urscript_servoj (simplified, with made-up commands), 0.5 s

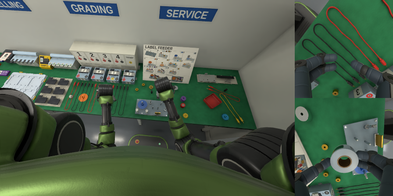R joints -29 1 116 -22 -83 -149, 475 -53 129, 0 0 -100, -99 11 0, 50, tips 0 -34 132, 12 33 134, -12 34 134. L joints 11 -12 120 -19 -72 -150, 425 320 72, 1 -1 -100, 76 65 0, 28, tips 0 23 129, 12 -22 130, -12 -22 131. Torso joints 660. Base. Camera 93 7 843, 42 4 -91, 10 -100 0
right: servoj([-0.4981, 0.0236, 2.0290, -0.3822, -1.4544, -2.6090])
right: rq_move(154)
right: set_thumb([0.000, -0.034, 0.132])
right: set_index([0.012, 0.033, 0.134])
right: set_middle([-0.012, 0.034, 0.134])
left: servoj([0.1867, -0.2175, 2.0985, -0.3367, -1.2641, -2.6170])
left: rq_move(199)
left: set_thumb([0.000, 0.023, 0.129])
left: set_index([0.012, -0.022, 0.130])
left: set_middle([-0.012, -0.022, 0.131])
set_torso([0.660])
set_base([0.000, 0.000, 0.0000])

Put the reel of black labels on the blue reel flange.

right: servoj([-0.8072, 0.0605, 1.9523, -0.4637, -1.4763, -2.4517])
right: rq_move(184)
right: set_thumb([0.000, -0.025, 0.130])
right: set_index([0.012, 0.026, 0.131])
right: set_middle([-0.012, 0.026, 0.132])
set_base([0.000, 0.000, 0.0001])
